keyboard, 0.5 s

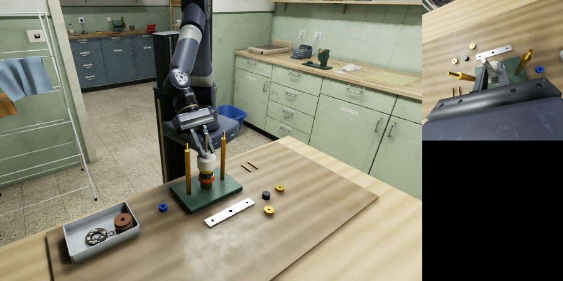R -11 382 630, 41 71 -58, -82 0 -58, 23. Base. Camera 1360, 0 48 88, 100 -1 0

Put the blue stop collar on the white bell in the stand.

> f2 z15
